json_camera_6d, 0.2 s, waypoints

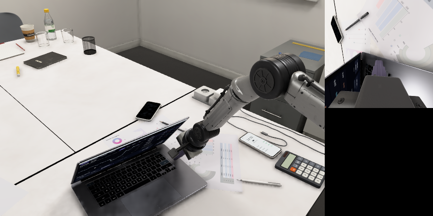R 47 167 987, -31 45 84, 48 84 -27, 0. Camera 694, 1 -85 -53
{"arm": {"position": [0.047, 0.167, 0.987], "rotation": [0.824, -0.316, 0.471, 0.476, 0.837, -0.271], "gripper": 0.000}}

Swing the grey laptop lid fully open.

{"arm": {"position": [0.047, 0.176, 0.993], "rotation": [0.824, -0.317, 0.470, 0.484, 0.825, -0.292], "gripper": 0.000}}
